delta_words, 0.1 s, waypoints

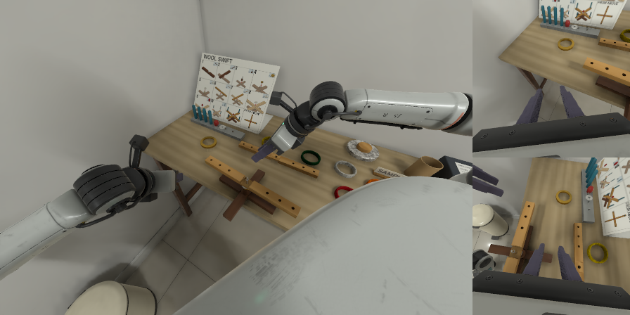R 78 382 374, -41 87 27, 55 0 83, 35. L -210 414 301, -2 77 64, 100 0 3, 46. Base. Head -32 47. Camera 488, 0 73 68, 100 0 0

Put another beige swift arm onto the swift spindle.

R right 57 down 39 away 63 tipaway 1 ccw 1 tipleft 1 L down 1 tipaway 0 B500500500 E501500
